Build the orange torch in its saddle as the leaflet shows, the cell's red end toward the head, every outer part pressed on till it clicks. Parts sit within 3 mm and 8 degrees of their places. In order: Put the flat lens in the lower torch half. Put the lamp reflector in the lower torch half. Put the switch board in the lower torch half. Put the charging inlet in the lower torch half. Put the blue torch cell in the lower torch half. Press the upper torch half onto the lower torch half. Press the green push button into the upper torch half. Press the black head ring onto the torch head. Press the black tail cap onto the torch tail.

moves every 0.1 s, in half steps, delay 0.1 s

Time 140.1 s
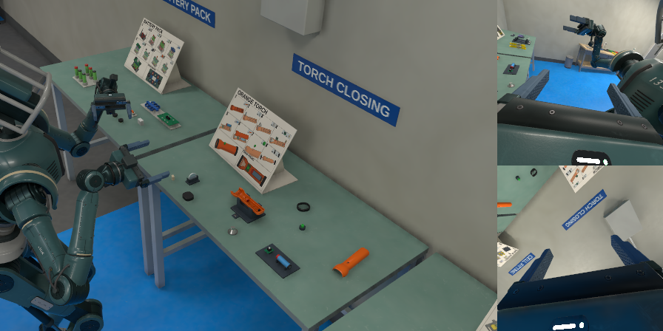C535 R445732574575507566443457570110e393789495 L391750662530507405405494470110e339812708

hold
B500499500
B502497501
B503494502
B505491504
B507488505
B509485506
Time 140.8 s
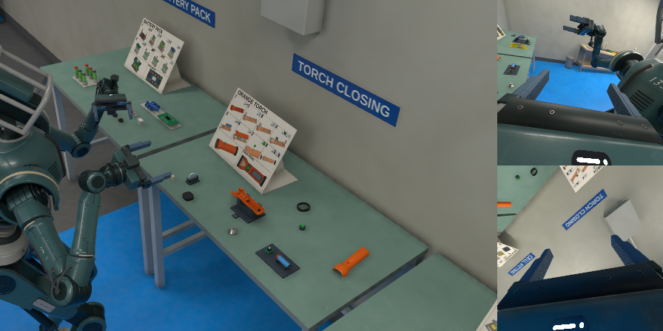C535 R447732574575507566442457569110e395789494 L393750661530507405405494469110e340812706

B510482507
B512479508
B513477509
B515474510
B516472511
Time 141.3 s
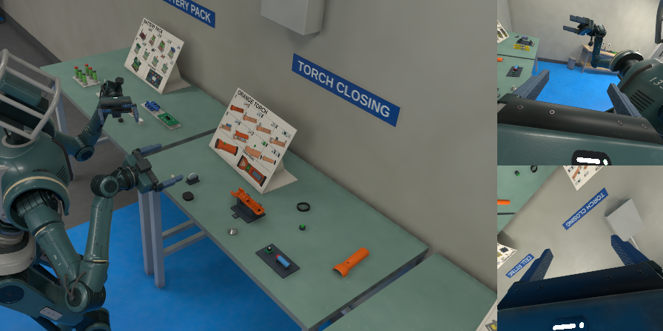C535 R455732570573506568441457568110e407789489 L399750657532507406406494467110e346812700

B517470512
B518468513
B520466514
B521464514
B521463515
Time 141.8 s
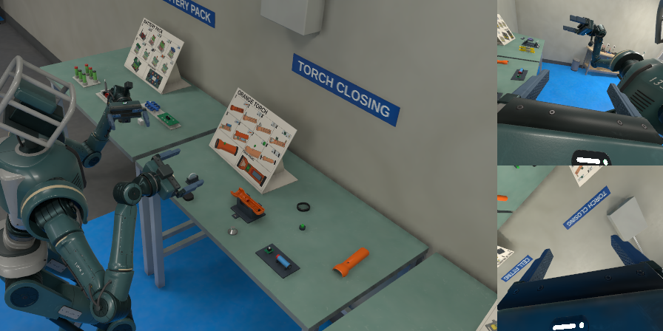C535 R472732564570506571438457565110e426789481 L412750648537507407407494463110e356812689

B522461515
B522461515
B523460516
B524459517
B524459517
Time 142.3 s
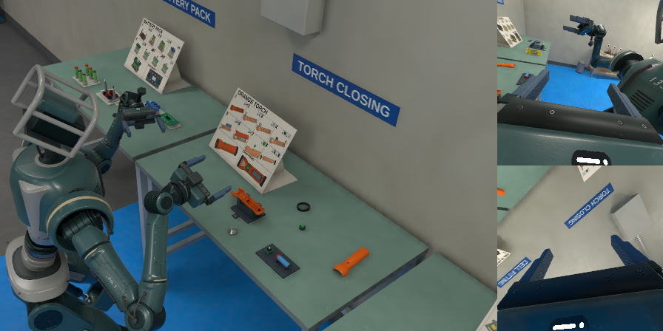C535 R492732558566507575434457562110e450789473 L427750638542507409410494458110e369812676

B524459516
B523459516
B523460516
B523460516
B523461515
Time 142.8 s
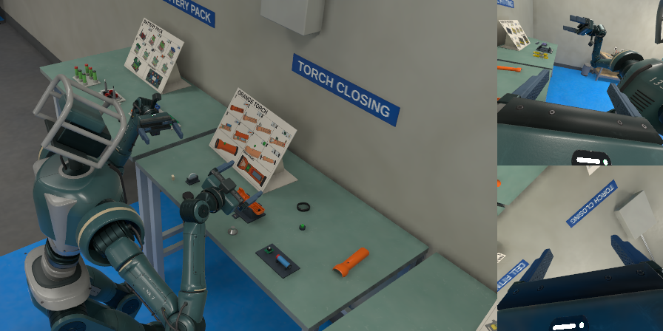C535 R513732553561507579431457558110e477789465 L444750629547507412412494452110e383812664

B522462515
B521463514
B520465514
B519466513
B518468513
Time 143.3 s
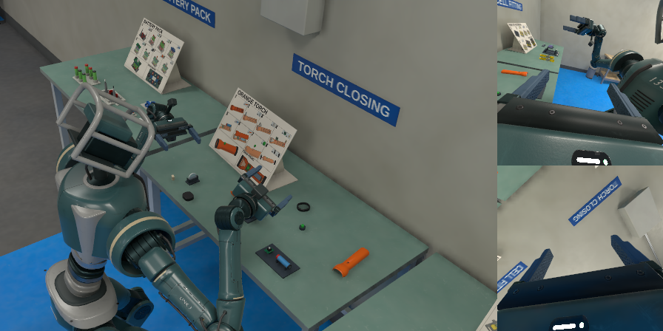C535 R531732550557507582428457554110e502789460 L459750622551507415415494448110e398812653

B517470512
B516473511
B514475510
B513477509
B511480508
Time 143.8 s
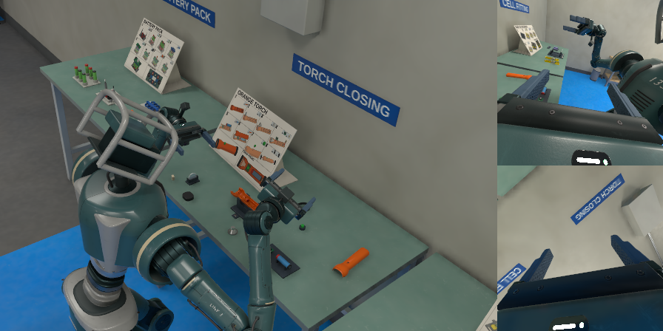C535 R549732548553507584425457551110e521789456 L473750617556507417417494444110e409812645

B510483507
B508486506
B507488504
B505491503
B503495502
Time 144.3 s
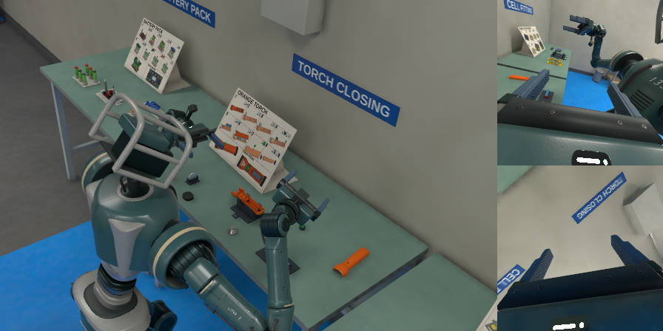C535 R558732547551507586424457549110e532789455 L480750614557507418419494442110e416812641

hold
hold
hold
hold
R506502506495500496460 L500508507501498506460
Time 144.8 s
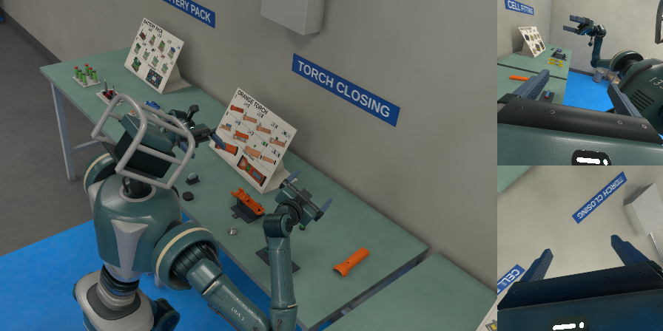C535 R559732547551507586424457549110e534789455 L481750614558507419419494442110e416812641

R510504513490500490460 L496516516503496512460
R511512523481502483460 L492528530505492520460
R512520532476502479460 L490536538508488525460
R508528537474500476460 L489544545508486530460
R500532539472500475500 L490546547507486533460
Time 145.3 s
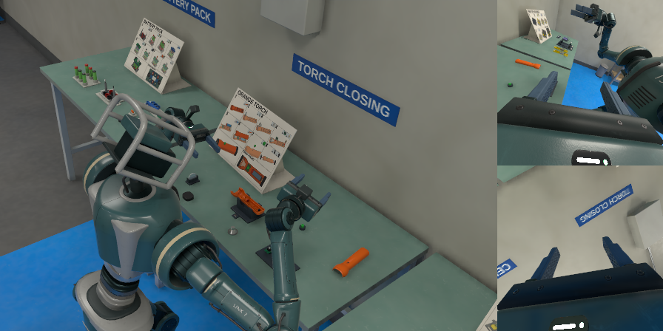C535 R561734551553511584421471554082e535783453 L479755619561517422424485437082e411810643

R493536539471500473500 L489546548507484533468
R488538539469498474500 L487546549509482532500
R487540538470496476500 L487546549509480532500
R487540538470496476500 L490546550509480532500
R484540537470496476500 L490546550508480530500
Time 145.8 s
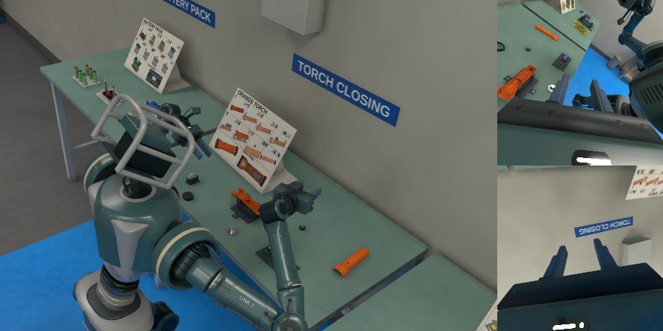C535 R559745563556522580417508555051e541778459 L476769633563543435443469424041e399805648

R482540536470496476500 L487546549507478528500e456474512
R479540535470496476500 L485548550509476527500e447466512
R478540534468494477500 L487546549509476527500e453466511
R478540534468494477500 L487546549509476527500e465474507
R480542533469492479500 L487546549510474524500
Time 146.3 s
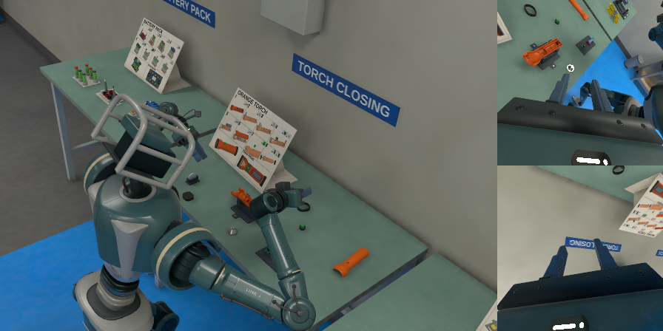C535 R554755572558531575421541545051e546780471 L473781646561563452468463413041e388797651

R478542534469492479500 L486546552510472524500
R477540532467492480500 L486546552510472524500
R477542532467490480500 L486546552510472524500
R476542530467490480500 L485546550510472522500
R474542531467490480500 L485544550512472521500
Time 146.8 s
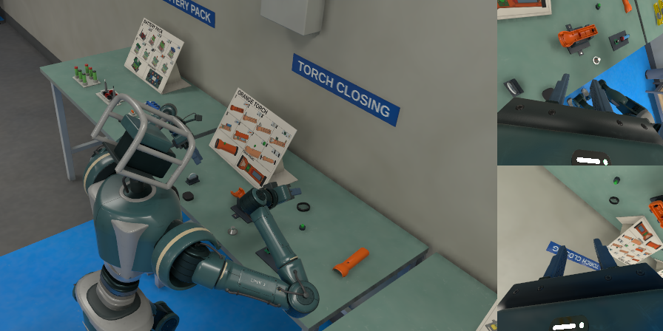C535 R548766581560541569428566523051e549780484 L469793659555579472499467406041e381792652

R474540531468490481500 L485544550511470519500
R474540531468488481500 L485546550511470519500
R473542529468486481500 L485546550511470519500
R473542529469486483500 L485546550512470516500
R472542528468486484500e503478545 L485546550514468515500e495504496
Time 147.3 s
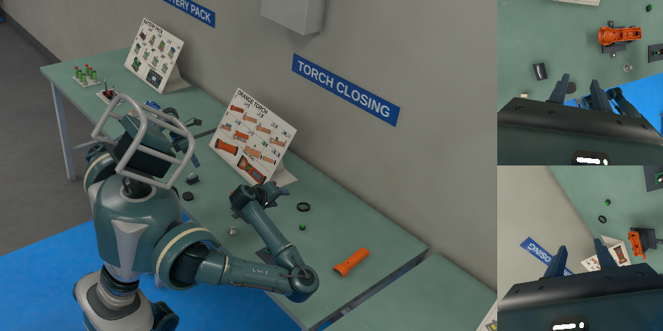C535 R541777589561549562441580495051e550779498 L465805673545589494529479407041e378790652

R472540528468486484500e506456543 L485548550515468514500
R472540528468486484500e506444545 L485548550515468514500
R473540525469486486500e501450546 L486548547514470513500
R474536522471486487500e497458543 L489544541512472509500
R480528517478488490500e498468532 L494536529510480506500
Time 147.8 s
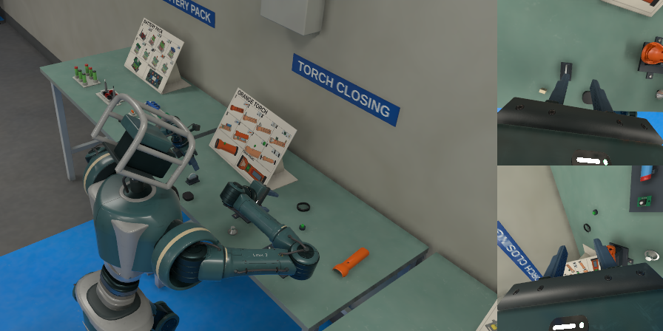C535 R534788596562557555455582465051e551769510 L461817685532593516556495417041e377791651

R486520513485492495500e497478523 L497528518507486505500
Re499488510
R498502501497498499500 L499504503
hold
hold
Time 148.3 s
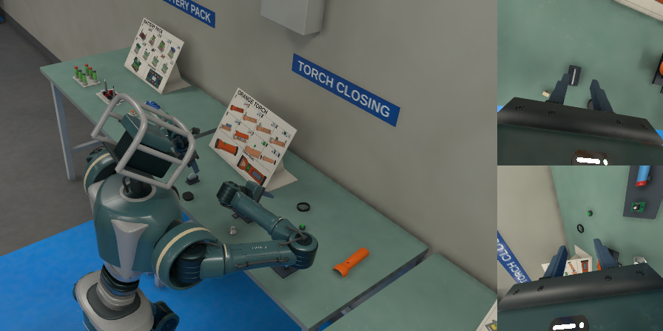C535 R532791598561559552461580455051e550764515 L460822689528593522563500422041e378792651

hold
L498512504
L493524508
L490532510
L493530511
L498528508500498500500
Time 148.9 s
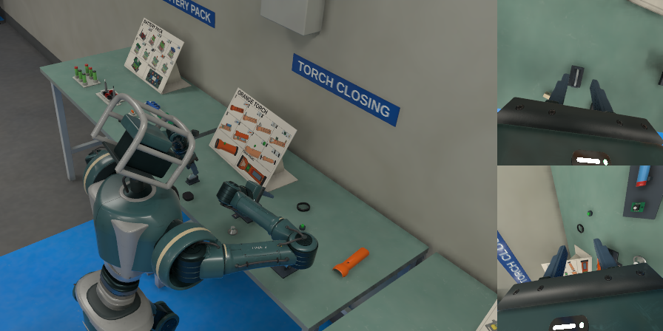C535 R532791598561559552461580455051e550764515 L459826690528593522563500422041e377793650

L500526504
L501522502
L501518502
hold
hold
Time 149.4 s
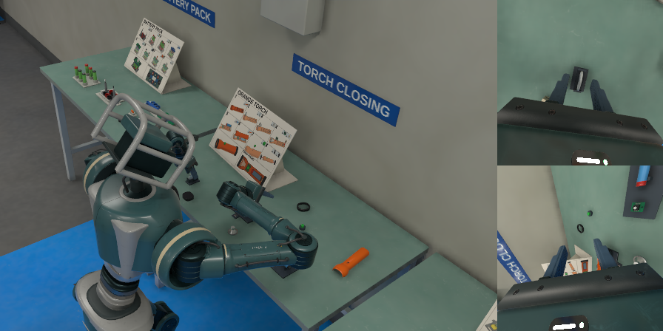C535 R532791598561559552461580455051e550764515 L459832692528593523564500423041e377795649

hold
L500500500
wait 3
L500500500500500500460
hold
hold
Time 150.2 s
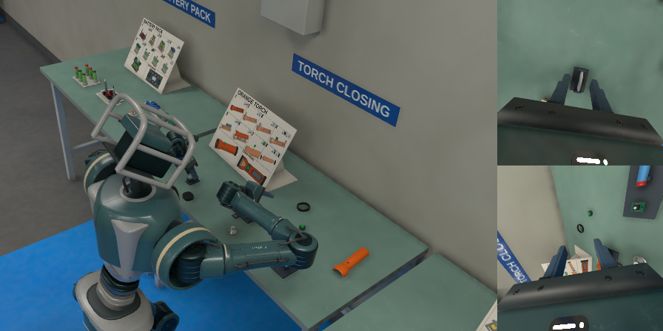C535 R532791598561559552461580455051e550764515 L459833692528593523564500423034e377795649

hold
hold
hold
hold
hold
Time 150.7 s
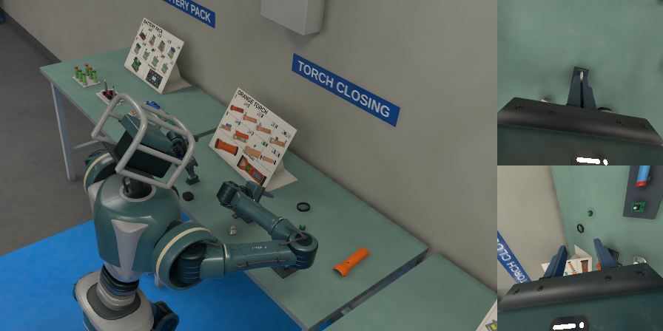C535 R532791598561559552461580455051e550764515 L459833692528593523564500423002e377795649

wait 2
R495506503496498498500 L500486500
R487512505491494496500 L502470499
R478520510482490492500e494484529 L505458497
R472526512475486489500e489466541 L516456491
R467530515471484489500e486470547 L537456476
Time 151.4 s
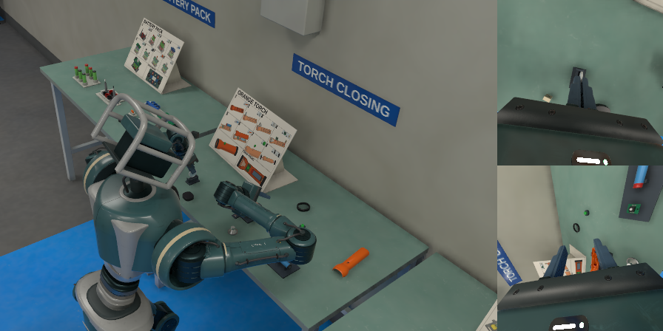C535 R529794599561561550467577446051e549763518 L460826691528593523564500423002e377793650

R464532514469482490500 L560456460500502500500
R464534514469482490500 L578460450
R464534514471482489500e475480549 L584466446
R465534516471480489500e476468546 L585472444500502500500
R465534516469480490500e471476549 L587474442
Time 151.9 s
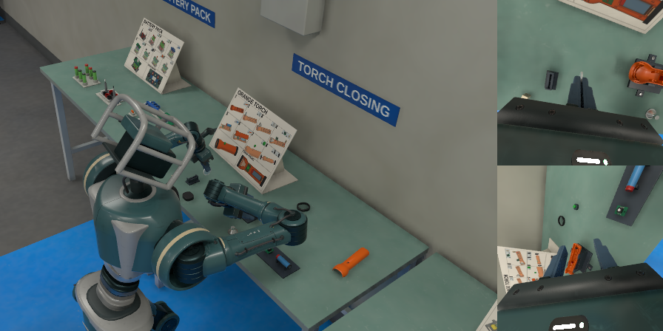C535 R520803603560568542484562423051e544757531 L477816680528593522563500422002e393796653

R466534513470480492500 L587480442e585496499
R464536514470480492500 L585486444e579488500
R464536514471478494500 L581496448502502499500e571486498
R464538514469478495500 L572504453e559484498
R464538514469478495500 L550512466e537490497
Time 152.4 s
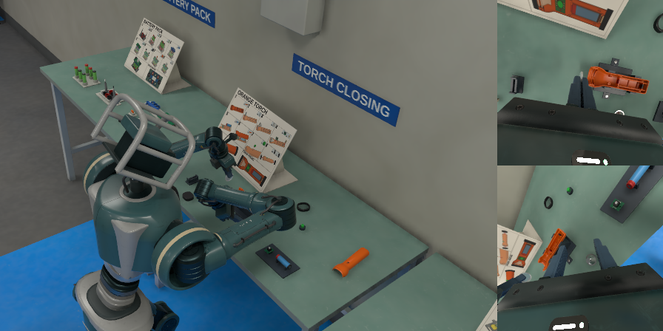C535 R510812607559574534504539408051e537755543 L499813666528593523562501422002e415795653

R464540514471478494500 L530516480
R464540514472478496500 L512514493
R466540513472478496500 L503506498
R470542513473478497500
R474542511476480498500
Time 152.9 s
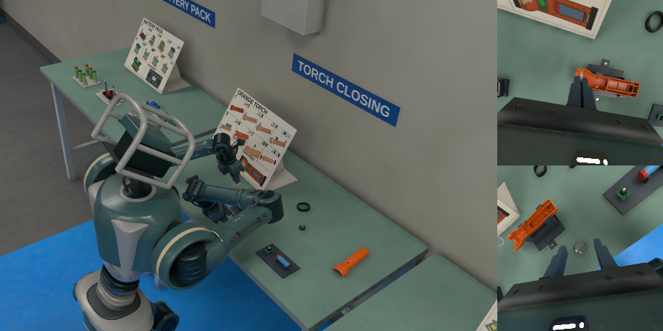C535 R501823611557579525524513404051e528757552 L505816662528593523562500421002e421795652

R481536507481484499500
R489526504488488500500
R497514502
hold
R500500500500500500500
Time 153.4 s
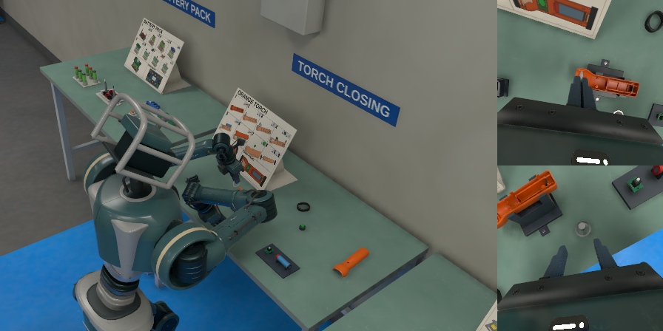C535 R498830612555581521535500406051e524760556 L505816662528593523562500421002e421795652

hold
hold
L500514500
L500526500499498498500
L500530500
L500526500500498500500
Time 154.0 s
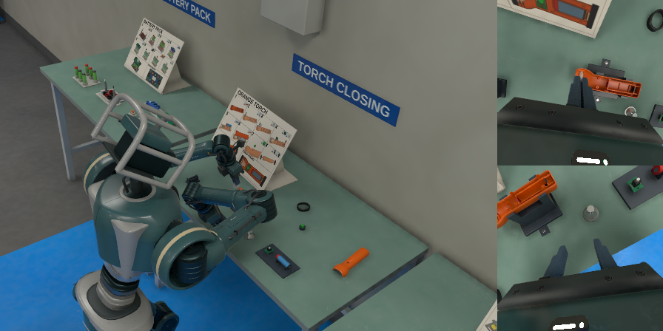C535 R498830612555581521535500406051e523761556 L505818662528593522562500422002e420796652

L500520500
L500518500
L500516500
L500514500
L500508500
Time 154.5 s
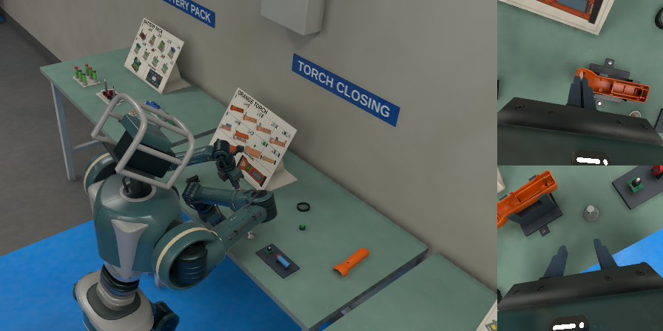C535 R498830612555581521535500406051e524760556 L505824662528593523563500422002e419798651

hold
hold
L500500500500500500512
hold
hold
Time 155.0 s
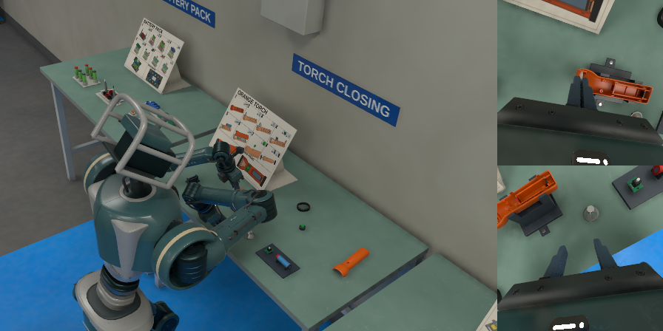C535 R498830612555581521535500406051e524760556 L505825662528593523563500422007e419798651

hold
hold
hold
R511490496 L500484500500500500522
R526480489 L498468501
R550484482 L489452502
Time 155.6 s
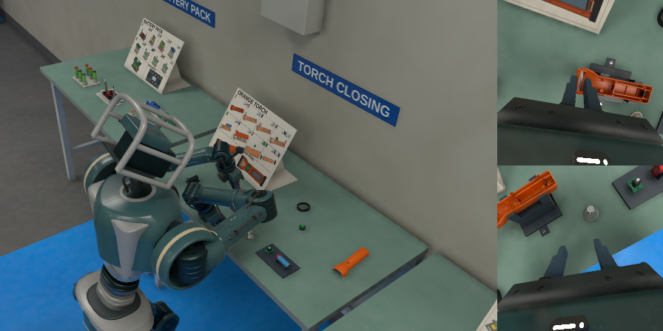C535 R499829612555581521535500406051e524760556 L505824662528593523563500422018e419798651

R567496480 L471446503
R563510484 L445444504
R540514493 L426450504e436468526
R518512499 L414466504e421470523
L419480503e423476515
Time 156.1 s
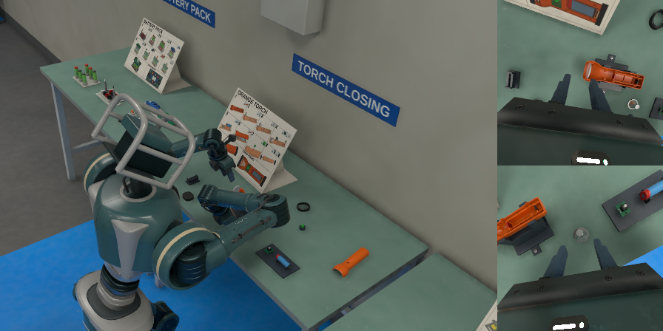C535 R512829608555581521535500406051e533758548 L495811663528593523563500422036e412792655

L443504501e440490505
L468516500
R500500500 L488516500498500501500
hold
L500500500
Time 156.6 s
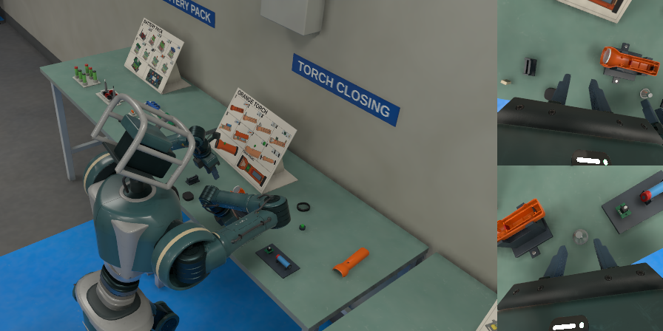C535 R513829608555581521535500406051e533758548 L482810663528593523563500422036e398789657

hold
hold
R509514504
R520526507
R523532508
R520526507
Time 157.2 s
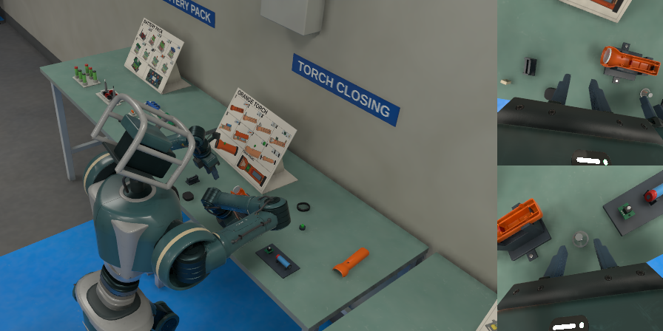C535 R515833609555581520534500406051e533759547 L482810663528593522563500422036e398789657

R515522505
R514520504
R508512502
hold
hold
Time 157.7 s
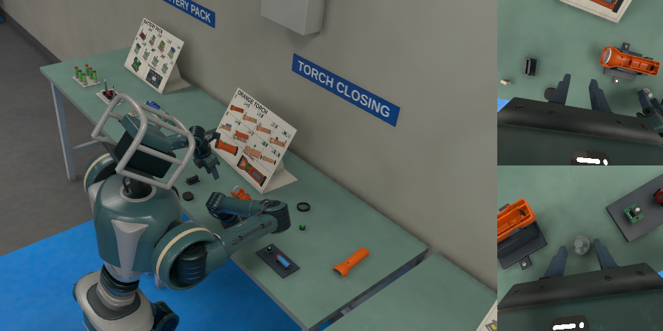C535 R519837610555581521535500406051e533762547 L482810663528593522563500422036e398789657

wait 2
R500500500500500500460
R500500500500500500460
R500500500500500500460
R500500500500500500463
hold
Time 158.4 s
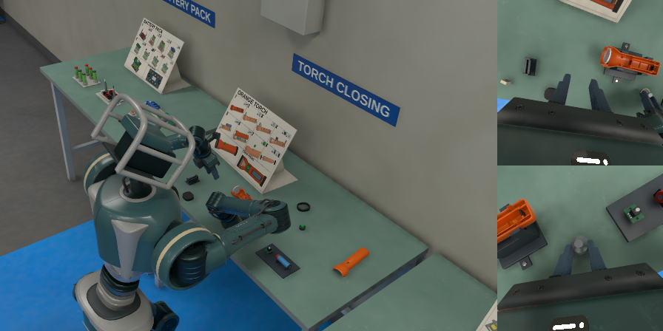C535 R519837610555581521535500406024e533762547 L482810663528593522563500422036e398789657

hold
hold
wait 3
R500490500501500502500
R498476501503502505500
R497468506510506510500
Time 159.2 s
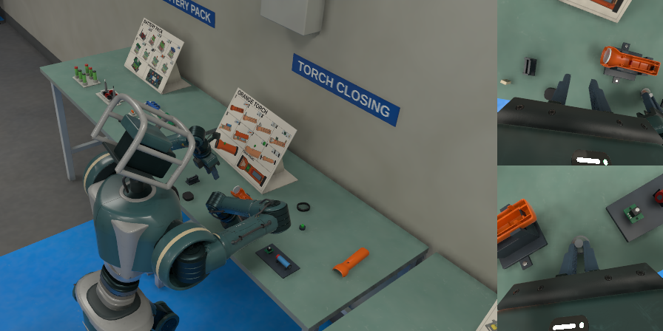C535 R518837610555581521535501406014e534762547 L482810663528593522563500422036e398789657

R495470512517510518500
R493474516523514524500
R492474518522514526500
R491476521522514526500
R492478523522514529500
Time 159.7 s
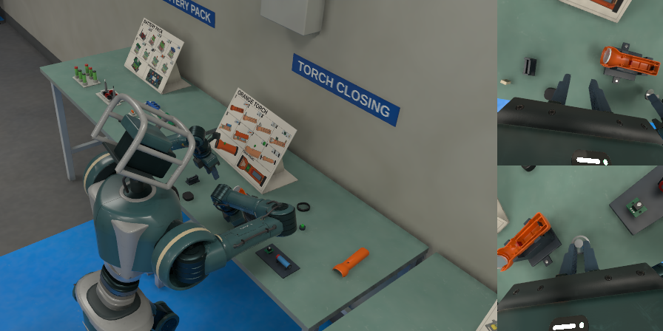C535 R517829613543585529524520405014e538760541 L482810663528593522563500422036e398789657

R490480522522516529500
R490480522520516530500
R490480522518514531500
R492482523518514531500
R492482523515516530500
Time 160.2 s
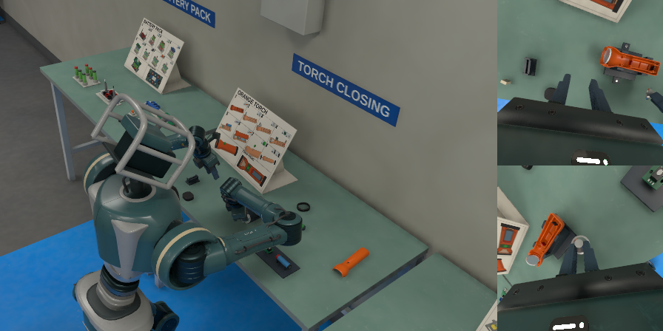C535 R515824618526588539505539408014e542763535 L482810663528593522563500422036e398789657

R490484522514516531500
R491482524515516533500
R491484524515514533500
R490484522512514532500
R491486521510514533500
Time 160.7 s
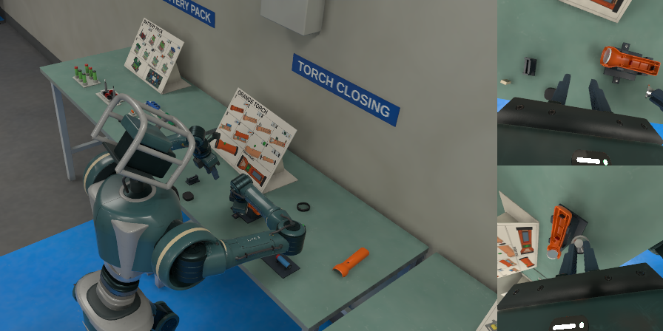C535 R513819624507587549480549415014e544768531 L482810663528593522563500422036e398789657

R492486523508514534500
R491486524507514535500
R490486522507514535500
R490486522507512535500
R492488523505512536500
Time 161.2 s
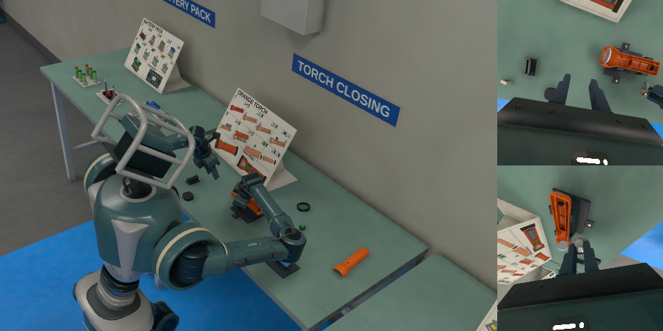C535 R510815630487582556454545423014e544774529 L482810663528593522563500422036e398789657

R491490524503512537500
R491490524502512538500
R492490523501510537500
R494492522500510535500
R491494521498510536500
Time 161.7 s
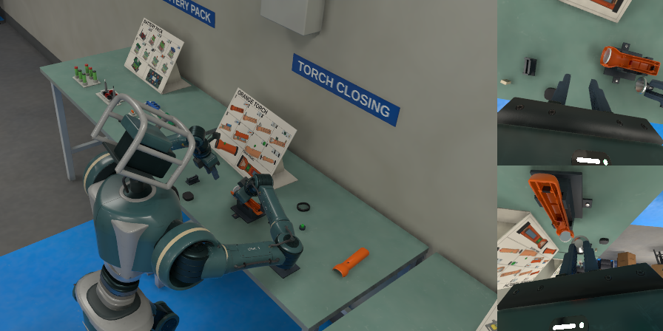C535 R508812637465571561432526431014e542780530 L482810663528593522563500422036e398789657

R493498520498510536500
R495500519499508533500
R497504515498504524500
R499502510498502517500
hold
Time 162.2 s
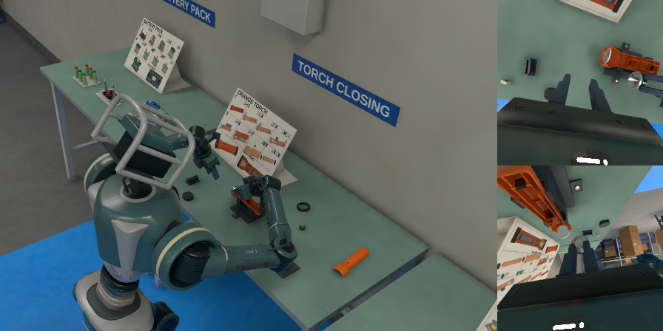C535 R506812642450560562423503436014e538786533 L482810663528593522563500422036e398789657

hold
hold
hold
hold
R502502515500502500500
R506504534501502502500
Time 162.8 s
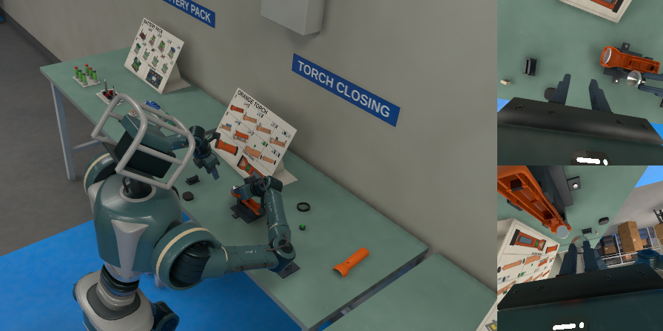C535 R506812642448559563423500436014e537787533 L482810663528593522563500422036e398789657

R509504551504502502500
R511506558
R510514552503504501500
R507524540
R504534523
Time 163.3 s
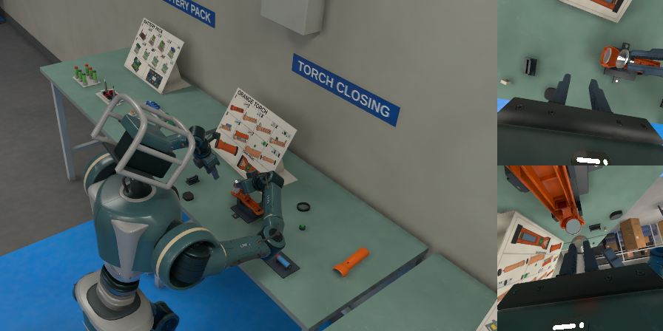C535 R508815655449557564422500438014e530786544 L482810663528593523563500422036e398789657

R501536509
R499530503
R500522500
R500516500
R500516500
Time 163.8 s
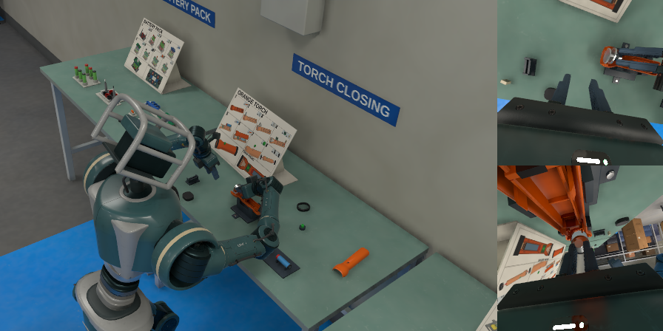C535 R508822657449556565421500438014e526788547 L482810663528593522563500422036e398789657

R500514500
R500512500
hold
hold
hold
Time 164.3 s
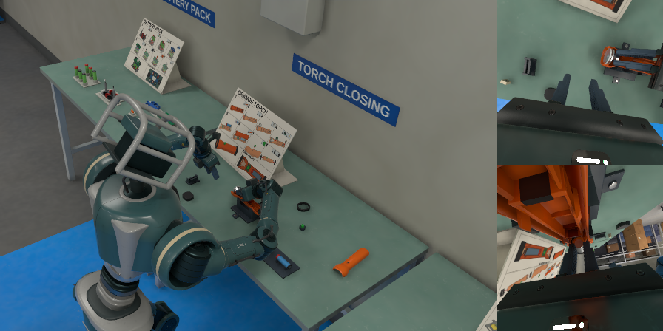C535 R509825657449557565421500438014e525790547 L482810663528593522563500422036e398789657

hold
R500500500501500502510
R500500500501500502504
hold
hold
hold
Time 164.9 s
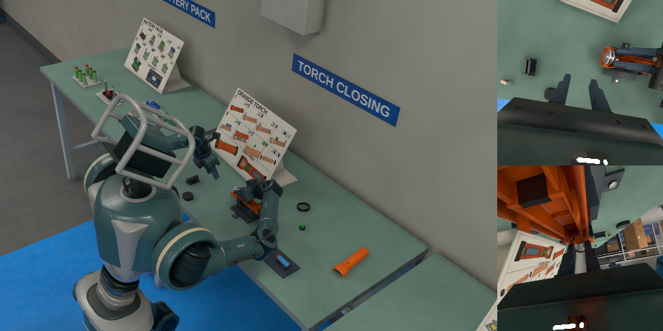C535 R509825657449556565421500438018e525790547 L482810663528593522563500422036e398789657

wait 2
R500484500
R502468499
R508456491497502499500
R517456474495506499500 L501500497
R530460448490512499500 L510502485
